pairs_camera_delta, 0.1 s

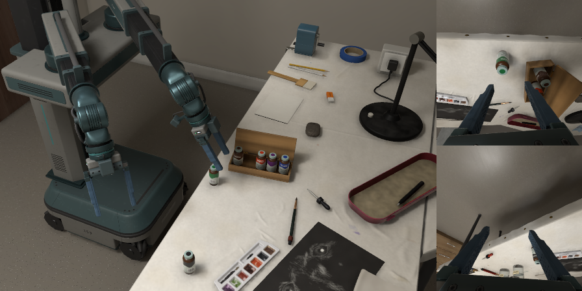R -265 156 1141, 17 94 29, 91 -26 31, 80. L 11 37 1283, 42 77 48, 28 -62 74, 62. Camera 945, 1 -77 -64

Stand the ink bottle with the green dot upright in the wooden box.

R: position x=+0 y=+0 z=+0 | L: position x=-20 y=+4 z=-4 rotation rx=-0.3 ry=-0.3 rz=+0.3
